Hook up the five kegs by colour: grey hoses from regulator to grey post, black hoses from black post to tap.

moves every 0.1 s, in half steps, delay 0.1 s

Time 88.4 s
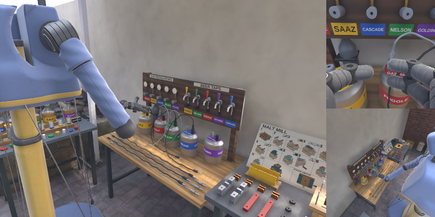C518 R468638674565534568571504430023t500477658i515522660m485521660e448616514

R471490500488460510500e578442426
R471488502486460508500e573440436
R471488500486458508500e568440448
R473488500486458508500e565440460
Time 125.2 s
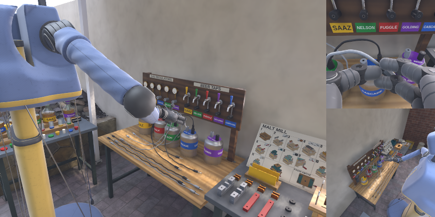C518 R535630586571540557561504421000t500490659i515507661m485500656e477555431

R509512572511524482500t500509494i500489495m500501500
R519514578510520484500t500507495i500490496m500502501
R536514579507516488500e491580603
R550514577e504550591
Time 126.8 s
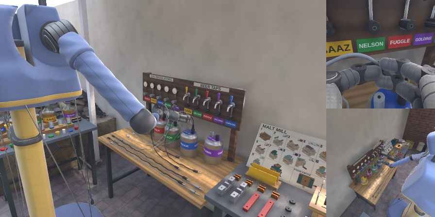C518 R549636616587523544544505410000t500490660i515507662m485501657e476587470

Rt500514489i500485491m500495497
hold
Rt500515489i500484491
hold
Rt500516488i500483490m500494496
hold
Rt500517487i500483489m500493495
R488494493i500482489
R471492480t500518487
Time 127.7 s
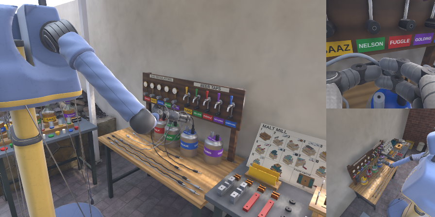C518 R549635616587523544544505410000t500490660i515507662m485501657e476587470

R457490463500498500500t500518486m500492495
R454490451499492498500i500481488e498470438
R459492441499484498500t500519486e507448419
R468498435500476500500t500519485m500492494e509428403
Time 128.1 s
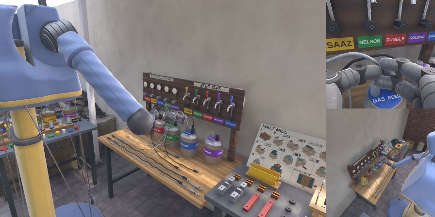C518 R541634607585523548548505412000t500490660i515507662m485500657e474584462

R474498435502472499500t500520485i500480487m500491494e510416401
R475498437500472500500t500520484
R479500452500478500500t500519486i500481488m500492495
Rt500517487i500482489m500494495
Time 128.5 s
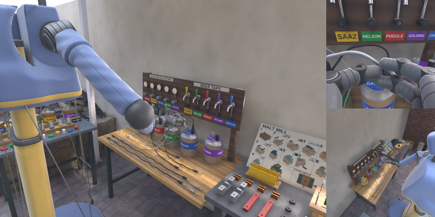C518 R535634593575523562563505423000t500490660i515507662m485500657e476568442

R498498499t500515489i500484491m500495497
Rt500513491i500486492m500497498
Rt500510493i500488494m500499499
R496496499t500508494i500490495m500501500
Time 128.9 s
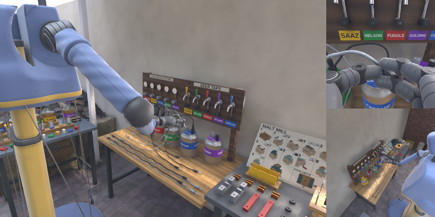C518 R535635592573523565565505425000t500490660i515507662m485500657e476565438

Rt500506496i500492496m500502501
R496496499
R496496499t500507495i500491495
hold
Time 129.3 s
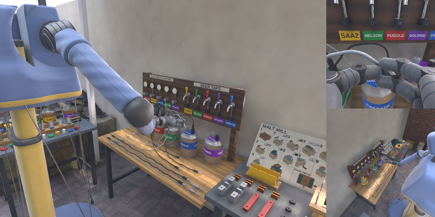C518 R534634592573523565566505425000t500490660i515507662m485502658e476565438

R498496501
Rt500505497i500493497m500502501
R499498496499498502500
R504512480488488510500
R511528461479476519500
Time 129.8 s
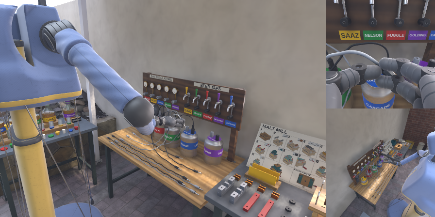C518 R534635591572524565566505425000t500490661i515507662m485503658e476564437

R515534447474470525500
R516536443470468526500
R517536447470468524500
R516536449467470522500
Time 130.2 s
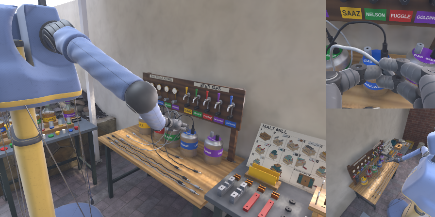C518 R537643582553546571579504439000t500490661i515507662m485503658e480544428

R515536447465470521500
R515536447464468519500
R518536449465468515500e525474520
R517536451464470513500
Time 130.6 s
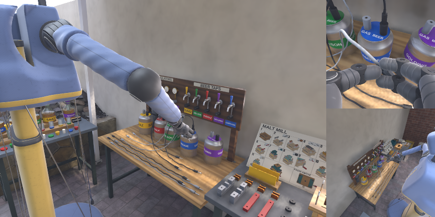C518 R541653570530568567590503457000t500490661i515507662m485503658e483534426

R517536451462470513500
R515538452462468512500
R515536454461470508500t500506495i500492495m500499500
R514536456462470505500
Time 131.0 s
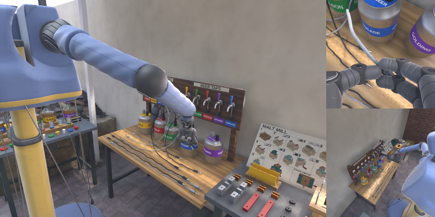C518 R544662559509586551598502478000t500490661i515507662m485503658e489532433

R513536454461470503500
R513538454461470501500t500508495i500491495m500499500
R511538455460468499500
R511538455460468498500
